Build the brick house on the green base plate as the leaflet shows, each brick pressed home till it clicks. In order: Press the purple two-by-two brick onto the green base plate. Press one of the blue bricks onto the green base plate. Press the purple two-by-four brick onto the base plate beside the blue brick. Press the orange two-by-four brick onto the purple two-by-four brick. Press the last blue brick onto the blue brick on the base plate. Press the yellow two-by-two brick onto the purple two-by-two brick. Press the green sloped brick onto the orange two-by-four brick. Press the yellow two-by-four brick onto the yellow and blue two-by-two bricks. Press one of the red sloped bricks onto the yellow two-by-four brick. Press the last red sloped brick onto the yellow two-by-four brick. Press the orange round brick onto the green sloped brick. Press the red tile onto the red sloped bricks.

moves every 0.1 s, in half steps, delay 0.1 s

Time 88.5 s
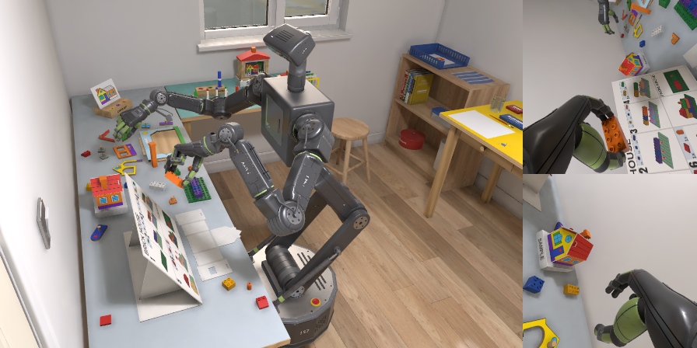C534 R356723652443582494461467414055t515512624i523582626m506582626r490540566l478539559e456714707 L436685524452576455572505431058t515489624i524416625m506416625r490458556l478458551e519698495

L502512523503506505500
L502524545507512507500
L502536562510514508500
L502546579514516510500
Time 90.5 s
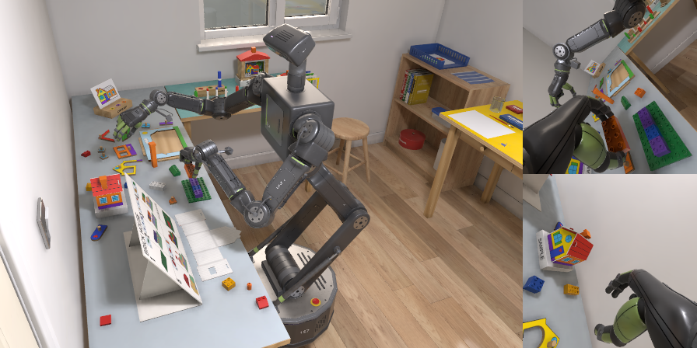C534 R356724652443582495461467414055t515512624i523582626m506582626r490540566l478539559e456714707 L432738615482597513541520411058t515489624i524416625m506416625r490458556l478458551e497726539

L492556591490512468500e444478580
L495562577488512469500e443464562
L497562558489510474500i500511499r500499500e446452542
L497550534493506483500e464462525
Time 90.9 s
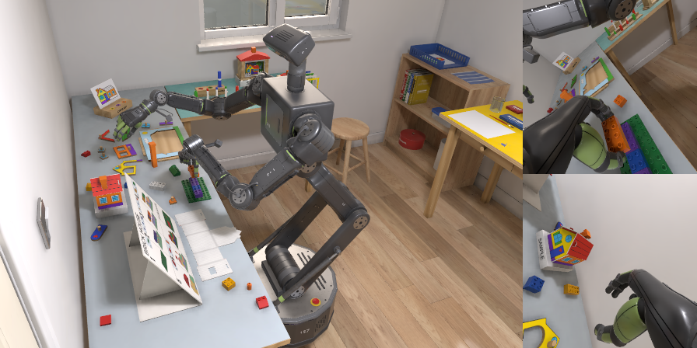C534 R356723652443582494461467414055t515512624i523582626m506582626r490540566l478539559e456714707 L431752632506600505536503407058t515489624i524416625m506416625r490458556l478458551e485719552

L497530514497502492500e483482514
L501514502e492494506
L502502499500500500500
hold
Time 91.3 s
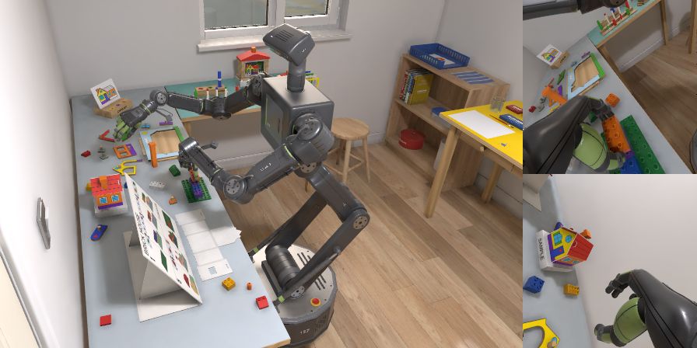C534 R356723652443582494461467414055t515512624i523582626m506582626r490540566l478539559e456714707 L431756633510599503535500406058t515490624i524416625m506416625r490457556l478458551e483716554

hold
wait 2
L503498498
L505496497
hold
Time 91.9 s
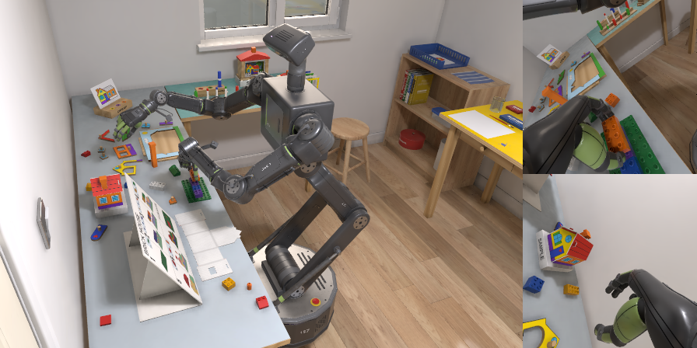C534 R356723652443582494461467414055t515512624i523582626m506582626r490540566l478539559e456714707 L431756633510599504535500406058t515490624i524416625m506416625r490457556l478458551e483716554

hold
L502498499
hold
L502500499
L501502497e496494498
L501504497e494492495
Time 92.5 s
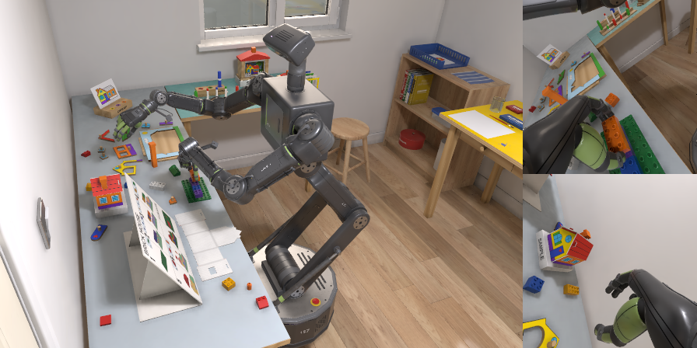C534 R356723652443582494461467414055t515512624i523582626m506582626r490540566l478539559e456714707 L431756633510599504535500406058t515490624i524416625m506416625r490457556l478458551e483716553

L499502496502498499500e494490492
L501504494e495490493
L499502496e495490493
L499504496e494490495
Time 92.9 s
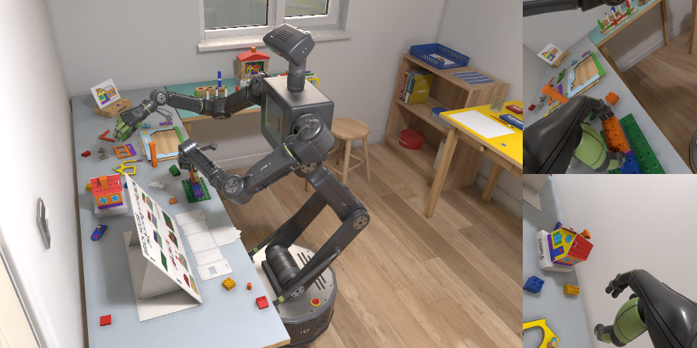C534 R356723652443582494461467414055t515512624i523582626m506582626r490540566l478539559e456714707 L430758632510599504536500407058t515490624i524416625m506416625r490457556l478458551e482714551

L499504496t502479498m499510499e494490495
L501504497e494490495
L503504498e495492496
L503502498e495490496
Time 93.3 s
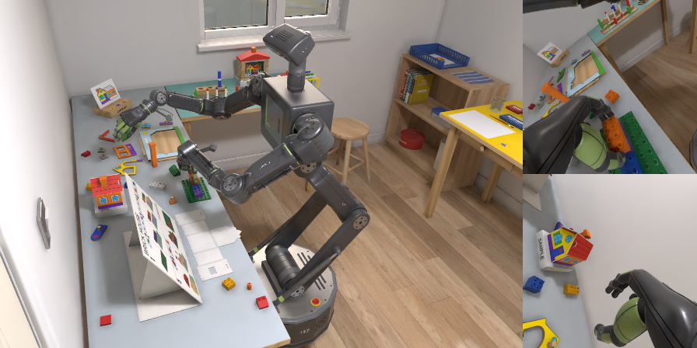C534 R356724652443582494461467414055t515512624i523582626m506582626r490540566l478539559e456714707 L430759632510599504536500407058t515490625i524416625m506416625r490457556l478458551e481712550

L503502498e495490496
L503504501e494490499
L503506501e494492499
L502506499e496494501
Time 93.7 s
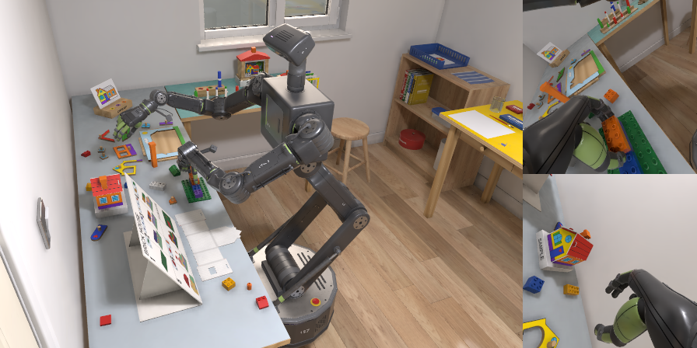C534 R356723652443582494461467414055t515512624i523582626m506582626r490540566l478539559e456714707 L430759632510599504536501407058t516490625i524417625m506417625r490457556l478458551e480710549

Le498498501
hold
hold
L503504498
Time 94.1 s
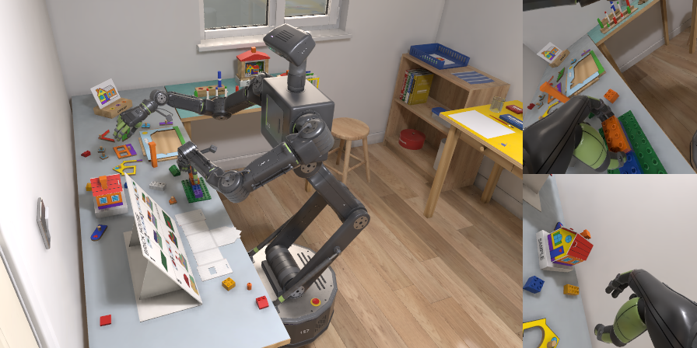C534 R356723652443582494461467414055t515512624i523582626m506582626r490540566l478539559e456714707 L430759632510599505536501407058t516490625i524417625m506417625r490457556l478458551e479709549

Le496492498
hold
L503504498500502500500e493488500
L502504499502504499500e491486501
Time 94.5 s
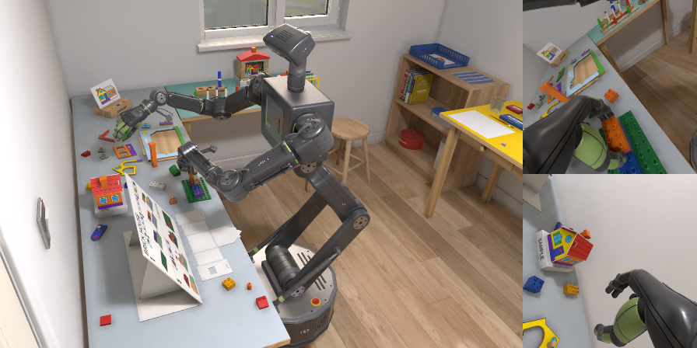C534 R356723652443582494461467414055t515512624i523582626m506582626r490540566l478539559e456714707 L430759632510599505536501407058t516490625i524417625m506417625r490457556l478458551e478707548

Le492488503
L502506499
L503508498t499478497i499510500e496494501
hold
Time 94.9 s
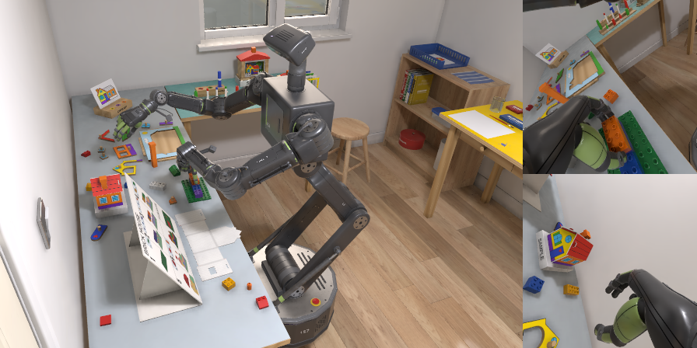C534 R356723652443582494461467414055t515512624i523582626m506582626r490540566l478539559e456714707 L429759632510599505535501406058t517490625i524417625m506417625r490457556l478458551e477705548

hold
hold
L504510499t500474496i500512499m500511498
L504514499t501463492i499518498m500516497
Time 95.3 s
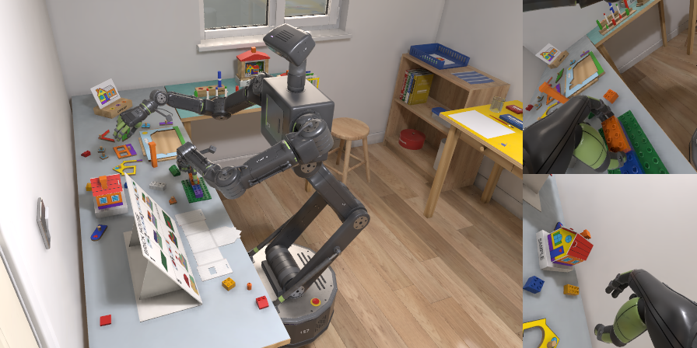C534 R356723652443582494461467414055t515512624i523582626m506582626r490540566l478539559e456714707 L429760632510599505535502406058t516490625i524417625m506417625r490457556l478458551e476704547

L504516499t501462490m500517496
L504520499t501461490i499518497
L504522499
L503524498t502461491i498518498m500517496
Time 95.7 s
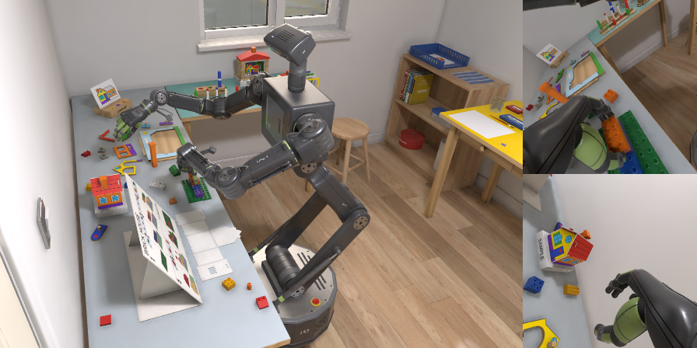C534 R357723652443582494461467414055t515512624i523582626m506582626r490540566l478539559e456714707 L429760632510599506535502406057t516490624i525418625m506418625r490457556l478458551e477705548

L503528498
L504528499
hold
hold
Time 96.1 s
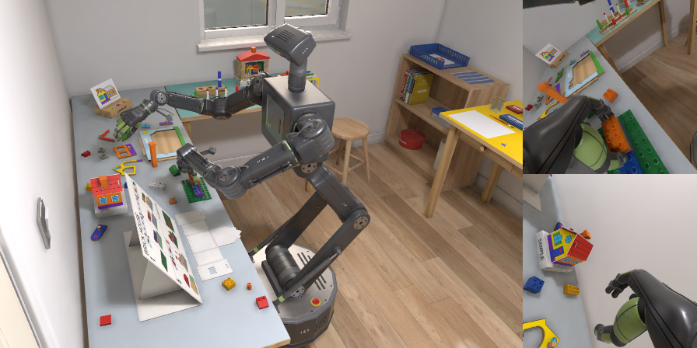C534 R357723652443582494461467414055t515512624i523582626m506582626r490540566l478539559e455714706 L429761632510599506535502406057t517491624i524418625m507418624r490457556l478458551e477705548

hold
R501502497498504497500t500498501i500502500m500502500 L505518497t500479498i499509500m500508499
R501504494494510495500 L505512497t500499500i500500501m500500501
R502510489490516490500t500499500 L505506497t500502500i500498500m500498500
R504514485488522486500 L506496498t500504500i500496500m500496500
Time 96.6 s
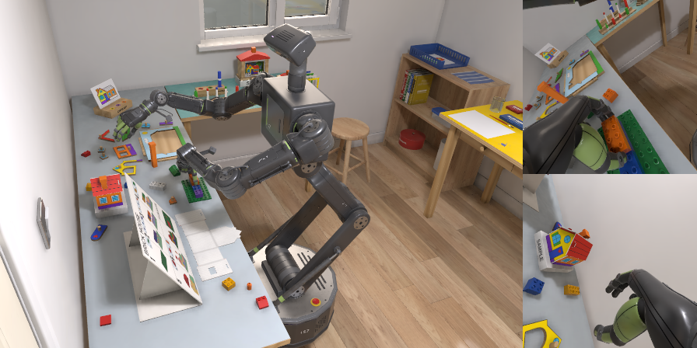C534 R356724652445584495456466417058t515510625i523583626m506583626r490540566l478539559e456715705 L429761632510599505534501406060t517492624i524417626m507417625r490457556l478458551e477705548

R505518479486526483500 L507480495t499510500i500490500m500490500r500501502l500501501
R507520475486528483500 L507462493501500504500t499514499i500485499m500484500r500502504l500500503
R507522475489530484500 L510450483504500512500t499509500i499491500m500490501r500501503l500501504
R507524475489530484500 L515446473509500520500t499503500m500496500r500501506l501503504
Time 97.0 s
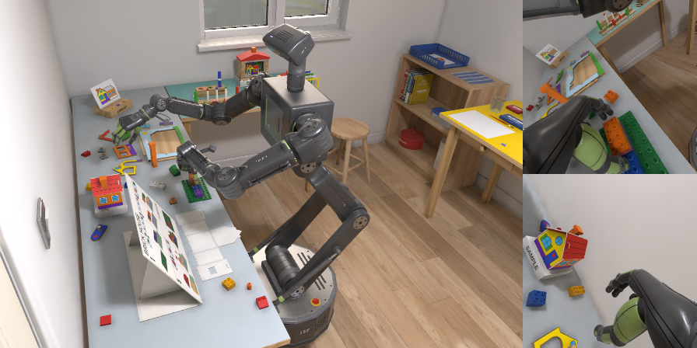C534 R357729647455589495437465431058t515511624i523583626m506583626r490540566l478539559e456720699 L430756631508600505534502406085t516504624i524403625m507403625r490459559l478459553e477703543

R507526475489530484500 L522458458512498528500t499499501r500501505l501502504
R507526475490530482500 L527476445513498532500r500501505l501501504e544506413
R506526477490530482500 L530488435513500532500t500499500r500500502l501500502
R505524475491530484500 L531490432511500534500r500500501l500500501
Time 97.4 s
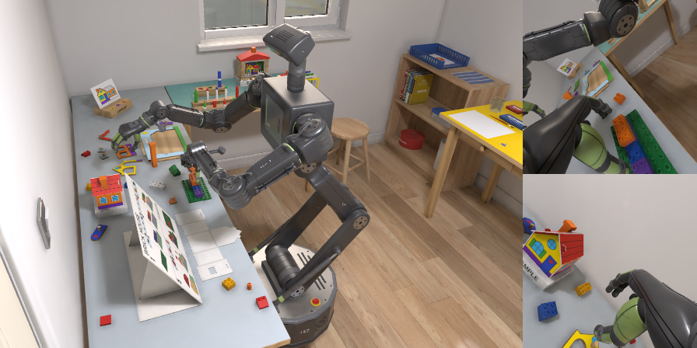C534 R359736642466594497419469450058t515511624i523583626m506583626r490540566l478539559e456724690 L433749622487598513533517407087t515505625i523403626m507402625r490460565l479461559e486704525

R506526477493532483500 L533492431510498535500
R506524477494530485500 L532492434507498534500l500500501
R506526477496530483500 L532492434506498533500
R506526477496532483500 L531492432503496532500
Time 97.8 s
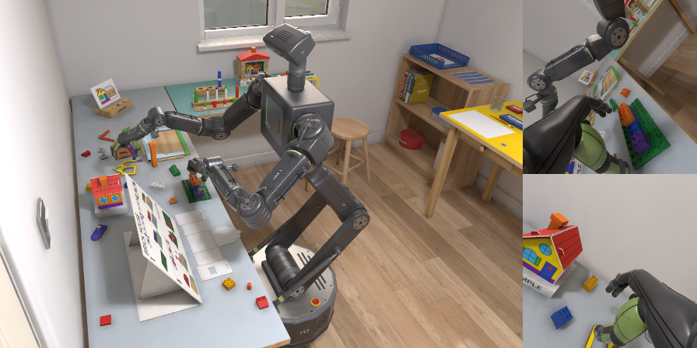C534 R360742637477597497407478472058t515511624i523583626m506583626r490540566l478539559e455727680 L439747607462591519528531409086t515504624i523403626m507402625r490460566l478461559e503708509

R505526475497532485500 L531494429499496530500
R506528477499532484500 L533494428495496525500
R504530478499532484500 L529492429493496517500
R505536479499530484500 L526492433491496511500
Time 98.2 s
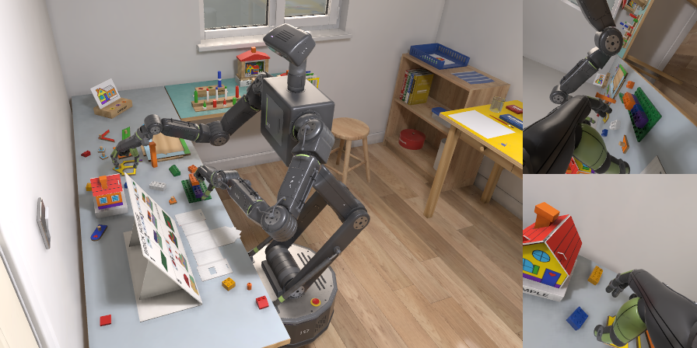C534 R361748632489599499401489496058t515511624i523583626m506583626r490540566l478539559e453727669 L445745591444581516524535409086t515504624i523403626m507402625r490460566l478461560e521707499

R505542482500528486500 L522492441490496502500
R504546488501524487500e492492471 L520492452489496495500
R503536493502516492500e490492490 L513494466
R502524499501508497500e493494500 L509496482496500498500
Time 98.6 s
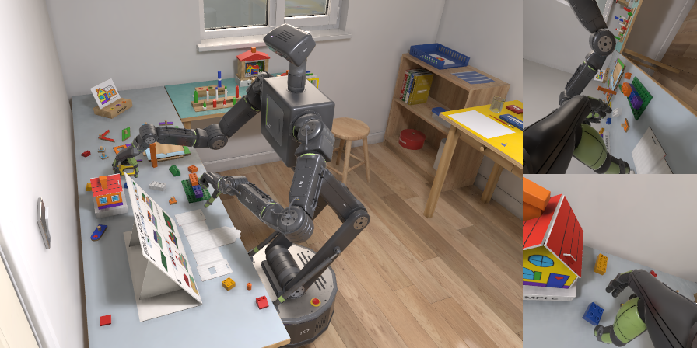C534 R362758629499600500401499515058t515511624i523584626m506583626r490540566l478539559e451725662 L449744579443581509526528408086t515504624i523403626m507402625r490460566l478461560e528700493

Re497496502 L504498492
R501502502 L502498499499500498500
R501498502500500500500
hold
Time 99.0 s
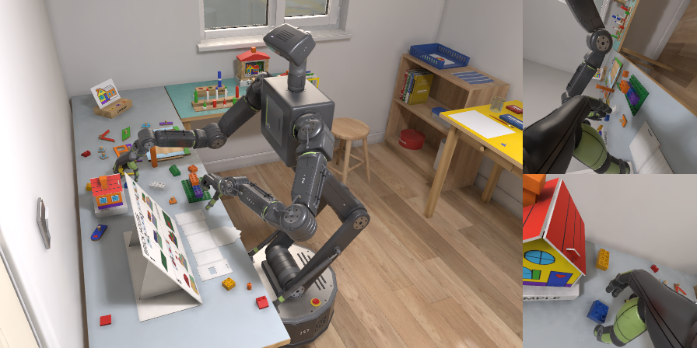C534 R362760629500600500402500517058t515511624i523583626m506583626r490540566l478539559e451725663 L450743577443582508526527407086t515504624i523403626m507402625r490460566l478461560e528699493

hold
hold
L502498503
hold
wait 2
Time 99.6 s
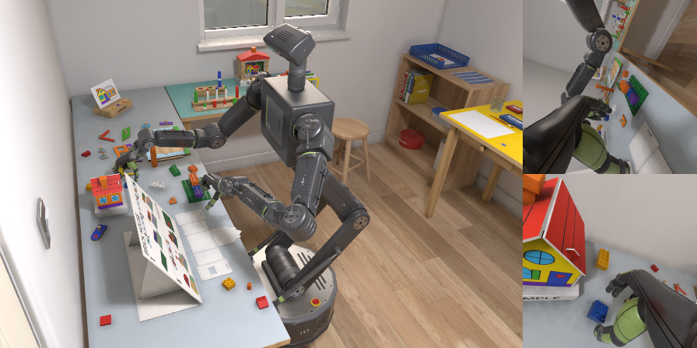C534 R361760629500600500402500517058t515511624i523583626m506583626r490540566l478539559e451725663 L450743577443582508526527407086t515504624i523403626m507402625r490460566l478461560e528699493

R503508501500498500500t500505500i500495500m500495500
R504520499501496502500
R504526499501496502500t500505500i500495500m500494500
R503524501t500504500i500495500m500494500
R501518502t500504500i500495500m500494500
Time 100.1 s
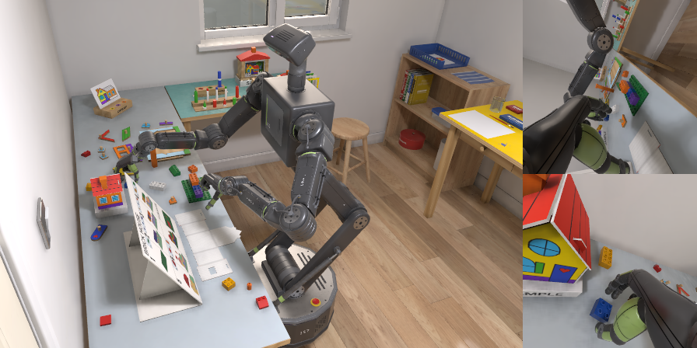C534 R362763629499600501401499515048t515515624i523579626m506578626r490540566l478539559e452726663 L450743577443582508526527407086t515504624i523403626m507402625r490460566l478461560e528699493

R501510502t500504500i500495500m500494500
Rt500504500i500494500m500494500
R503500501t500504500i500494500m500494500
Rt500504500i500494500m500494500
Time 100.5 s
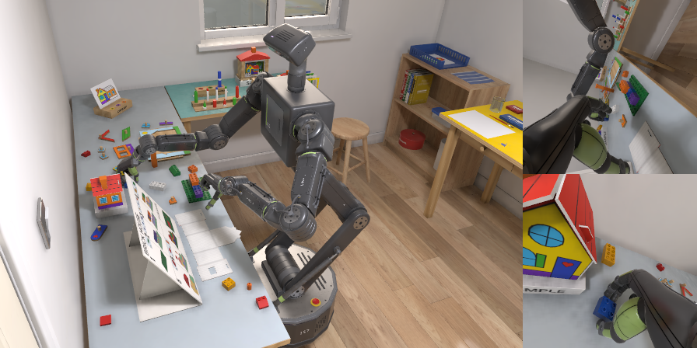C534 R362766629499600501401499515035t515520624i523571626m506569626r490540566l478539559e453726663 L450743577443582508526527407086t515504624i523403626m507402625r490460566l478461560e528699493

Rt500504500i500494500m500494500
Rt499500500i500494500m500499500
Rt500504499i500498499m500497498
Rt501513497i499496498m500494497r500500498l501500498
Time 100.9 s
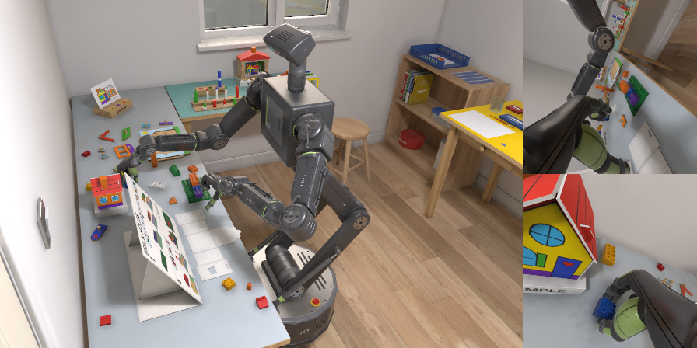C534 R362767629499600501401499515029t515521625i524565626m506565626r490540566l478539559e453726663 L450743577443582508526527407086t515504624i523403626m507402625r490460566l478461560e528699493

Rt502521495i499493497m500491496r500500497
Rt502522494i499491497m499490496r500500497l501500497
Rt502521495r500500497
R501494502r500500497l501501497
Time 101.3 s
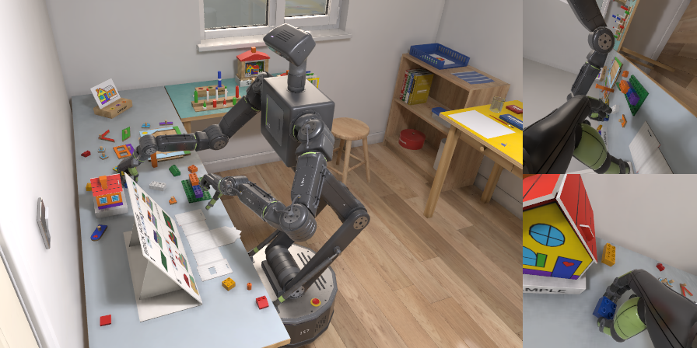C534 R362767629499600501401499515026t515524624i524565625m506565625r490540563l479539557e453726663 L450743577443582508526527407086t515504624i523403626m507402625r490460566l478461560e528699493

R503478501501498502500r500500497
R510460500499498506500i499490498r500500497l500500498
R526450499496494515500r500501497l500500498 L501498502
R543450499494490523500
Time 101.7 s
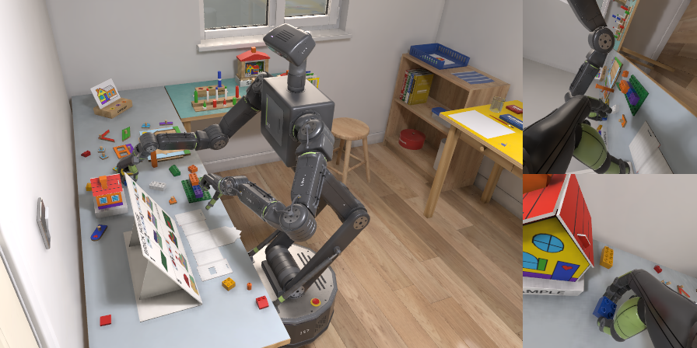C534 R363761628496600500401496514026t515524624i524565625m506565625r490540559l479540554e455729666 L449743577443582508526527407086t515504624i523403626m507402625r490460566l478461560e528699493

R563464495493486529500
R578480492491484533500r500501498l500501499
R588492490491484533500e592546563
R592494489492484535500
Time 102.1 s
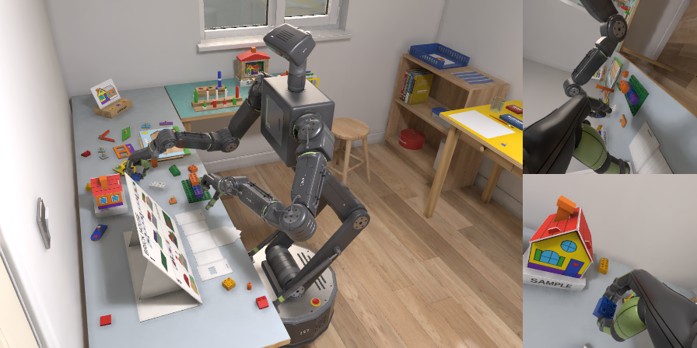C534 R374755627477597494403478506026t515524624i524565626m506565625r490541557l479540552e467736674 L450743577443582508526527407086t515504624i523403626m507402625r490460566l478461560e528699493

R594494491491482533500r499501499l500501499
R595494490491482528500
R592492489497484514500
R589492487505484497500
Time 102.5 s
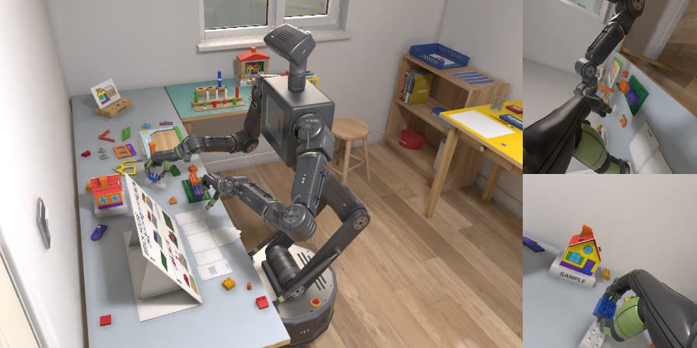C534 R396753624456588483411454495026t515524624i524565626m506565625r490542556l478542551e492743687 L450743577443582508526527407086t515504624i523403626m507402625r490460566l478461560e528699493

R579492487511484480500e504494524
R571492487514486471500e482494513
R569490486516486467500
R573490486516484467500
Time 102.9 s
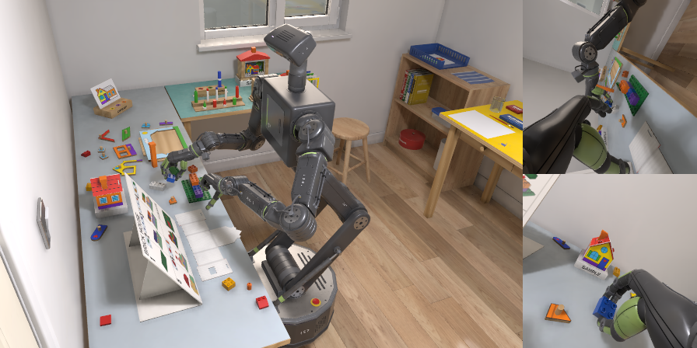C534 R411752621467593485408465484026t515524624i524565626m506565625r490542556l478542551e492742690 L450743577443582508526527407086t515504624i523403626m507402625r490460566l478461560e528699493

R576496486517482469500
R576502486517482471500
R564516487515486475500
R546528492512488482500
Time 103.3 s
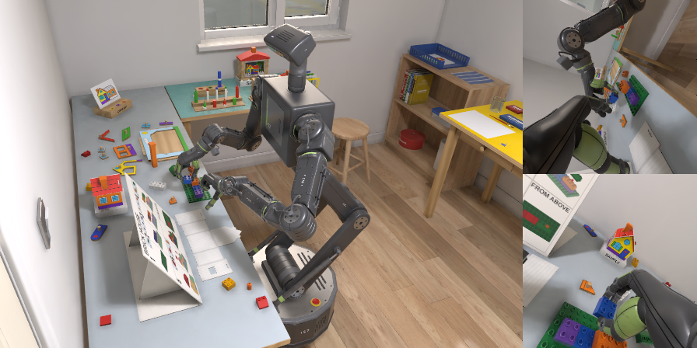C534 R428751619490599495406489469026t515524624i524565626m506565625r490542556l478542551e489742688 L450743577443582508526527407086t515504624i523403626m507402625r490460566l478461560e528699493

R527530496508492487500
R510520500
R503510501
hold
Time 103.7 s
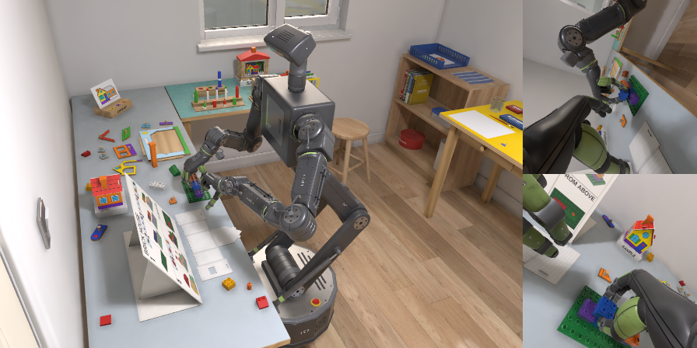C534 R435757617500600500407500463026t515524624i524565626m506565625r490542556l478542551e490743687 L450743577443582508526527407086t515504624i523403626m507402625r490460566l478461560e528699493

hold
Ri498490497m500491497r500501500
hold
hold
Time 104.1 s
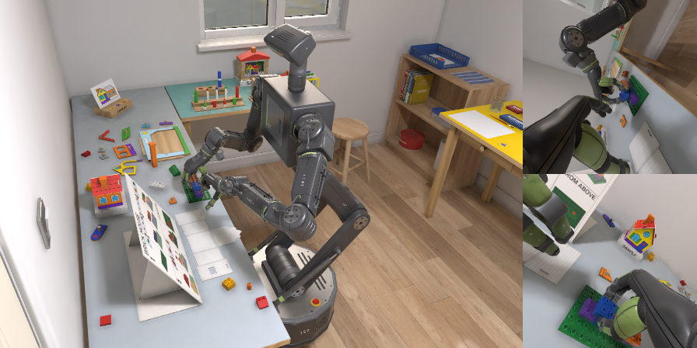C534 R435757617500600500407500463026t515524624i523565626m506565625r490543556l478542551e490743687 L450743577443582508526527407086t515504624i523403626m507402625r490460566l478461560e528699493

hold
R498498501
hold
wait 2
R502500503500498500500
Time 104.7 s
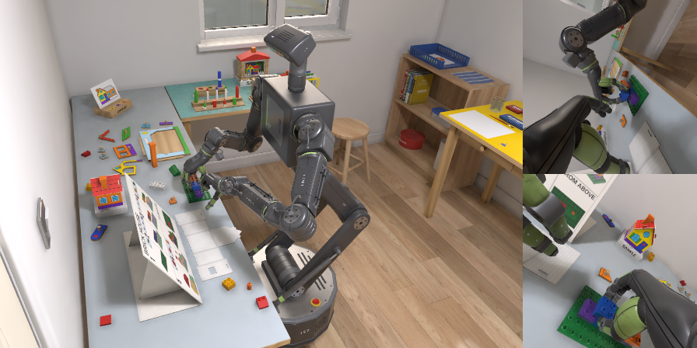C534 R434757617500600500407500464026t515524624i523565626m506565625r490543556l478542551e490743687 L450743577443582508526527407086t515504624i523403626m507402625r490460566l478461560e528699493

R502500506
R501500509
R501500509
R501500509498498501500
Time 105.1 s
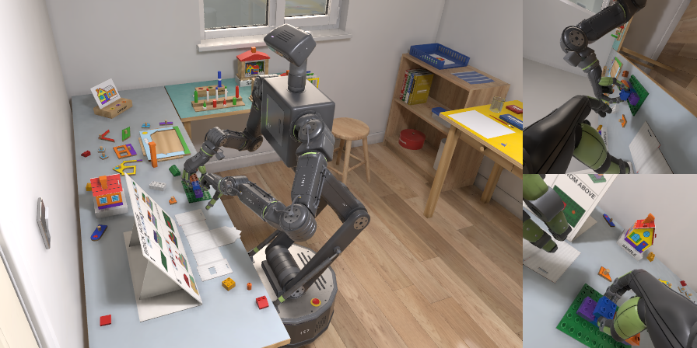C534 R435758619500600500407500463026t515524624i523565626m506565625r490543556l478542551e490743688 L450743577443582508526527407086t515504624i523403626m507402625r490460566l478461560e528699493

R500500507
R500500507499498498500
R500500507499498498500t501520495
R501500509
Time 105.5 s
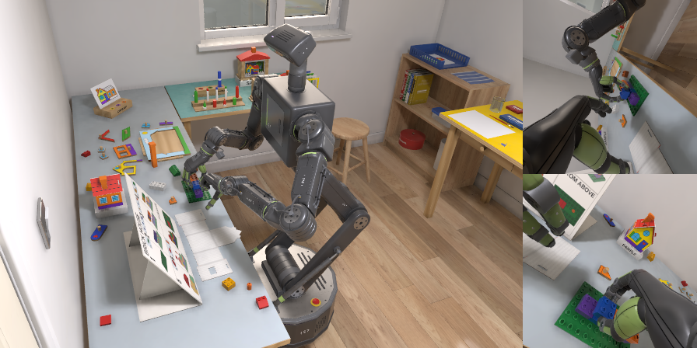C534 R435758620501600499408500461026t515524624i523565626m506565625r490543556l478542551e491742690 L450743577443582508526527407086t515504624i523403626m507402625r490460566l478461560e528699493

R501498509498498501500
R502500506
hold
R501502502
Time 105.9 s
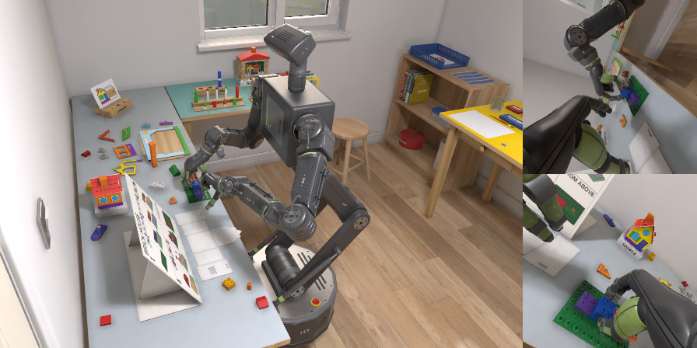C534 R435758621500600499408500460026t515524624i523565626m506565625r490543556l478542551e492741692 L450743577443582508526527407086t515504624i523403626m507402625r490460566l478461560e528699493

R501502502
R501504502
R501504502
R501504502
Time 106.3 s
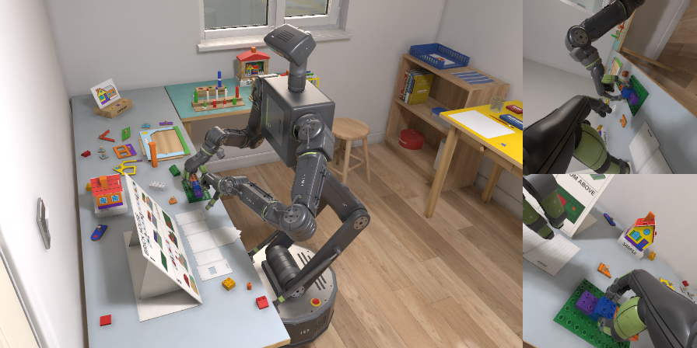C534 R435759621500600499408500460026t515524624i523565626m506565625r490543556l478542551e492741693 L450743577443582508526527407086t515504624i523403626m507402625r490460566l478461560e528699493

R500504500
R500504500
hold
hold
R501508502t502530490i499485495m500487495
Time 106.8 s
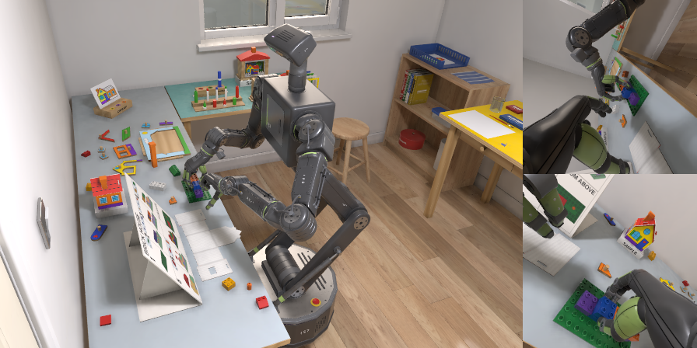C534 R435760621500600498408499460026t515524624i523565626m506565625r490543556l478542551e492741693 L450743577443582508526527407086t515504624i523403626m507402625r490460566l478461560e528699493

R501512502t503535486i498482493m500484493
R501514502t503536486m499484493
R501516502
R500518500
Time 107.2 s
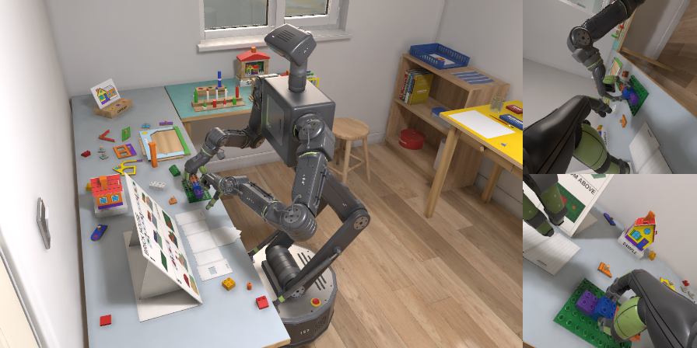C534 R435761621500600498408499460025t515524624i523565625m506564625r490543556l478542551e493741693 L450743577443582508526527407086t515504624i523403626m507402625r490460566l478461560e528699493

R501518502
R501518502
Rt504536486m500483492
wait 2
R501512502t502519495i499491498m499491497 L498500494503496501500t500487500i500511499m500512500
